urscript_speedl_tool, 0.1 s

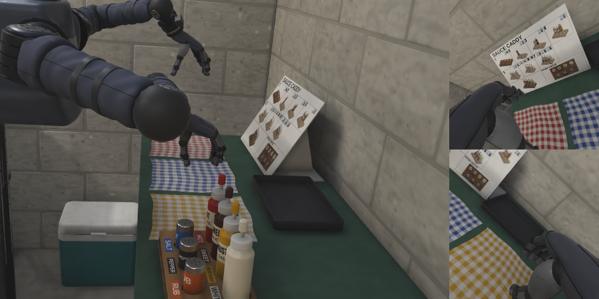R -23 434 1162, 7 99 7, 93 -9 35, 50, tips 15 15 125, 21 80 126, 4 79 125, -13 80 122, -28 82 110. L -84 303 1611, 0 100 0, -89 0 -46, 96, tips 15 12 123, 21 -106 124, 4 -106 125, -13 -107 122, -28 -104 102. Base. Camera 605, 3 33 94, 100 -9 0

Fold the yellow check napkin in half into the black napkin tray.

speedl(in_tool([-0.035, -0.029, 0.020, 0.14, -0.11, 0.22]), a=5) # right
rq_move(121) # right
set_thumb([0.000, 0.000, 0.000]) # right
set_index([0.000, 0.000, 0.000]) # right
set_middle([0.000, 0.000, 0.000]) # right
set_ring([0.000, 0.000, 0.000]) # right
set_little([0.000, 0.000, 0.000]) # right
speedl(in_tool([0.000, 0.000, 0.000, 0.00, 0.00, 0.00]), a=5) # left
rq_move(0) # left
set_thumb([0.000, 0.000, 0.000]) # left
set_index([0.000, 0.000, 0.000]) # left
set_middle([0.000, 0.000, 0.000]) # left
set_ring([0.000, 0.000, 0.000]) # left
set_little([0.000, 0.000, 0.000]) # left
set_base([0.000, 0.000, 0.00])
